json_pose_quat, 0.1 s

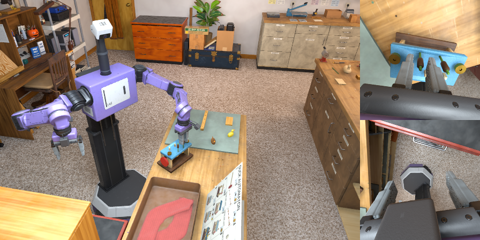R 418 -481 333, 0 0 -100, -57 -82 0, 94. L 608 78 168, 1 -1 -100, -3 -100 1, 26. Base. Camera 1397 -844 1130, -55 62 -56, 75 66 -1
{"right": {"position": [0.418, -0.481, 0.333], "rotation": [0.001, -0.955, 0.298, 0.000], "gripper": 0.094}, "left": {"position": [0.608, 0.078, 0.168], "rotation": [0.004, 1.000, -0.016, 0.003], "gripper": 0.026}, "base": [0.000, 0.000, 0.000]}

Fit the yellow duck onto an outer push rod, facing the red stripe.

{"left": {"position": [0.608, 0.078, 0.195]}}
